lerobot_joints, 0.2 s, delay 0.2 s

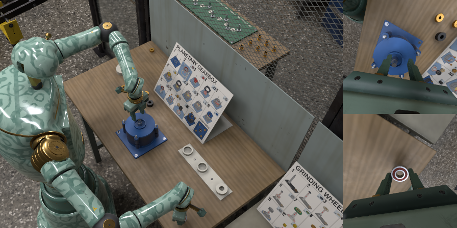R joints 57 62 -62 85 102 -97 -101, 479 -439 54, 1 0 -100, -50 -86 -1, 45. L joints 100 20 -104 106 117 -92 57, 415 44 149, 0 1 -100, 83 55 1, 43. Torso joints 350. Base. Camera 281 -987 1511, 16 58 -80, 96 -28 0
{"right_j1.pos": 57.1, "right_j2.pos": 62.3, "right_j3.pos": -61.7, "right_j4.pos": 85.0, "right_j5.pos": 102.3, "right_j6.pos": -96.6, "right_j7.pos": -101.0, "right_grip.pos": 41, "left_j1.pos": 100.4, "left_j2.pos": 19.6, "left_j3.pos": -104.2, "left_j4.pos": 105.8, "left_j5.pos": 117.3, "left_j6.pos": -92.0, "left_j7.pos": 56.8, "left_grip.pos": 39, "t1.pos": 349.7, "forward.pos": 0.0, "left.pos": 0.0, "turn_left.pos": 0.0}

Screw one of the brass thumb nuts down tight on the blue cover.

{"right_j1.pos": 61.0, "right_j2.pos": 59.3, "right_j3.pos": -64.7, "right_j4.pos": 98.8, "right_j5.pos": 104.5, "right_j6.pos": -104.3, "right_j7.pos": -81.2, "right_grip.pos": 32, "left_j1.pos": 101.6, "left_j2.pos": 32.7, "left_j3.pos": -107.8, "left_j4.pos": 114.1, "left_j5.pos": 114.4, "left_j6.pos": -89.9, "left_j7.pos": 64.1, "left_grip.pos": 39, "t1.pos": 349.8, "forward.pos": 0.0, "left.pos": -0.1, "turn_left.pos": 0.0}
